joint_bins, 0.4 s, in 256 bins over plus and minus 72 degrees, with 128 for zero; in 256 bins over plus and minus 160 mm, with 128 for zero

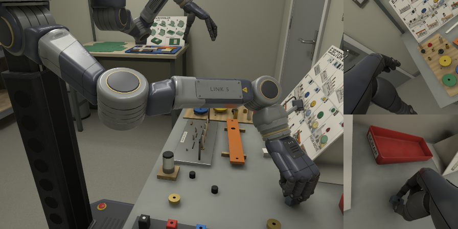R joints 16 69 -77 44 29 -75 81, 692 -229 20, 0 0 -100, 68 -73 0, 2, tips 15 34 124, 16 58 125, 6 44 69, -10 40 61, -21 40 55. L joints 87 77 -51 117 79 -97 20, 392 363 272, 0 0 -100, -100 0 0, 96, tips 15 12 123, 21 -106 124, 4 -106 125, -13 -107 122, -28 -104 102. Torso joints 567. Base. Camera 545 -718 426, -22 88 -42, 97 24 -2

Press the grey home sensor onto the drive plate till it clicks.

133 132 127 150 130 113 131 0 128 129 128 128 128 128 128 128 125 128 129 126 128 128 126 128 128 128 128 128 128 128 255 128 128 128 128 128 128 128 128 128 128 128 128 128 128 128 129 128 128 128
